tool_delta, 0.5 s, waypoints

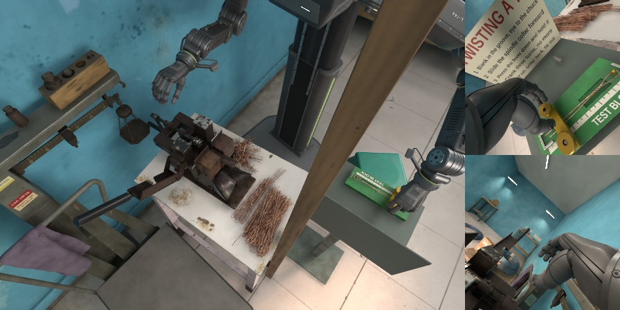R -201 639 557, -35 74 -57, -39 -67 -64, 35, tips 12 15 105, 18 63 106, 3 63 105, -10 64 102, -23 65 92. L 487 843 310, 8 99 9, 69 -12 71, 34, tips 13 -16 104, 20 -62 105, 5 -62 105, -8 -34 51, -18 -34 46. Base. Camera 925, -2 87 50, 100 2 0

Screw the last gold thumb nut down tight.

R501500501500500500501t500499500i500501500m500500500r500500500l500500500 L499499500502514381500t500501500i500500500m500500500r500500504l501501504 B500500500
